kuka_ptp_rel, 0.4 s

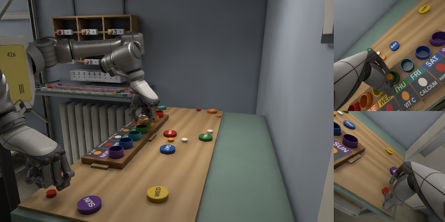R joints 58 78 -56 122 -123 68 -119, 550 -263 892, 1 0 -100, 100 5 1, 18, tips 16 26 122, 18 75 123, 7 47 80, -11 44 71. L joints 83 57 -80 123 68 -77 83, 594 119 926, -26 2 -97, -96 7 26, 8, tips 17 -33 122, 18 -68 123, 7 -47 74, -11 -44 66. Torso joints 643. Base. Camera 948 -630 1208, -31 91 -28, 95 32 0

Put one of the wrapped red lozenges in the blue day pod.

R: PTP_REL {A1 -1.17, A2 -0.43, A3 -0.48, A4 0.00, A5 -1.62, A6 -0.71, A7 0.56}
R: GRIP(17.7)
R: SET_thumb({thumb_x 0.5, thumb_y 1.3, thumb_z 0.1})
R: SET_index({index_x 0.0, index_y -1.2, index_z -0.6})
L: PTP_REL {A1 -0.63, A2 -0.06, A3 -0.26, A4 -0.02, A5 -0.78, A6 0.28, A7 0.08}
L: GRIP(4.0)
